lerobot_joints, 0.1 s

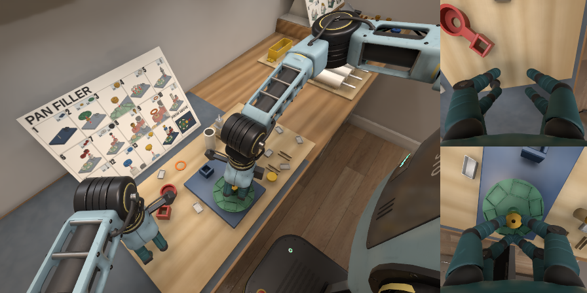R joints 82 10 -102 101 -100 78 -15, 358 39 73, 0 0 -100, 31 -95 0, 19, tips 18 -18 130, 19 18 131, -19 4 130, -19 -6 130. L joints 73 66 -89 112 -102 80 -144, 430 280 85, 0 0 -100, -98 18 0, 40, tips 18 28 131, 19 -28 131, -19 -29 131, -19 28 131. Torso joints 718. Base. Camera 204 262 608, 43 -43 -79, -74 -67 -3
{"right_j1.pos": 82.1, "right_j2.pos": 10.4, "right_j3.pos": -102.4, "right_j4.pos": 101.1, "right_j5.pos": -100.5, "right_j6.pos": 78.1, "right_j7.pos": -15.3, "right_grip.pos": 17, "right_thumb_x.pos": 18.2, "right_thumb_y.pos": -17.6, "right_thumb_z.pos": 130.1, "right_index_x.pos": 18.6, "right_index_y.pos": 17.5, "right_index_z.pos": 130.8, "right_middle_x.pos": -18.6, "right_middle_y.pos": 3.7, "right_middle_z.pos": 130.4, "right_ring_x.pos": -18.6, "right_ring_y.pos": -6.4, "right_ring_z.pos": 130.3, "left_j1.pos": 73.2, "left_j2.pos": 66.1, "left_j3.pos": -88.6, "left_j4.pos": 111.5, "left_j5.pos": -101.8, "left_j6.pos": 79.5, "left_j7.pos": -144.3, "left_grip.pos": 36, "left_thumb_x.pos": 18.4, "left_thumb_y.pos": 28.2, "left_thumb_z.pos": 130.8, "left_index_x.pos": 18.6, "left_index_y.pos": -28.5, "left_index_z.pos": 131.0, "left_middle_x.pos": -18.6, "left_middle_y.pos": -28.6, "left_middle_z.pos": 131.2, "left_ring_x.pos": -18.6, "left_ring_y.pos": 28.4, "left_ring_z.pos": 131.3, "t1.pos": 717.8, "forward.pos": 0.0, "left.pos": 0.0, "turn_left.pos": 0.0}

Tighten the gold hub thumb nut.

{"right_j1.pos": 80.0, "right_j2.pos": 8.7, "right_j3.pos": -100.6, "right_j4.pos": 99.0, "right_j5.pos": -101.7, "right_j6.pos": 79.8, "right_j7.pos": 19.5, "right_grip.pos": 4, "right_thumb_x.pos": 18.4, "right_thumb_y.pos": -2.1, "right_thumb_z.pos": 123.7, "right_index_x.pos": 18.6, "right_index_y.pos": -8.2, "right_index_z.pos": 118.3, "right_middle_x.pos": -18.6, "right_middle_y.pos": -20.1, "right_middle_z.pos": 115.2, "right_ring_x.pos": -18.6, "right_ring_y.pos": 16.4, "right_ring_z.pos": 116.1, "left_j1.pos": 73.2, "left_j2.pos": 66.1, "left_j3.pos": -88.6, "left_j4.pos": 111.4, "left_j5.pos": -101.8, "left_j6.pos": 79.5, "left_j7.pos": -144.3, "left_grip.pos": 36, "left_thumb_x.pos": 18.4, "left_thumb_y.pos": 28.2, "left_thumb_z.pos": 130.8, "left_index_x.pos": 18.6, "left_index_y.pos": -28.3, "left_index_z.pos": 131.1, "left_middle_x.pos": -18.6, "left_middle_y.pos": -28.7, "left_middle_z.pos": 131.2, "left_ring_x.pos": -18.6, "left_ring_y.pos": 28.5, "left_ring_z.pos": 131.2, "t1.pos": 717.9, "forward.pos": 0.0, "left.pos": -0.1, "turn_left.pos": 0.0}
